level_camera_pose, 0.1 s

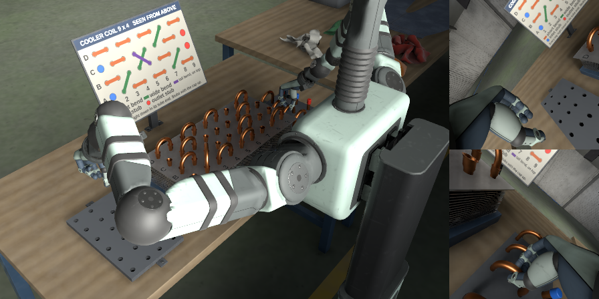R 220 922 1399, -13 98 -15, -75 1 66, 7, tips 12 16 105, 17 36 97, 4 36 95, -8 28 56. L -301 724 799, 0 100 -1, 74 -1 -67, 18, tips 13 -4 104, 16 -35 98, 4 -35 94, -8 -27 57. Base. Camera 1838, 0 63 78, 100 0 0
R555730600487598485425501566007t500500500i500500500m500500500r500500500 L425681450500600499574499433018t500500500i500500500m500500500r500500500 B500500500

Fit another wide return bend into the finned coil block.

R555731600487598485425501566000t500506500i500497498m500497498r500500501
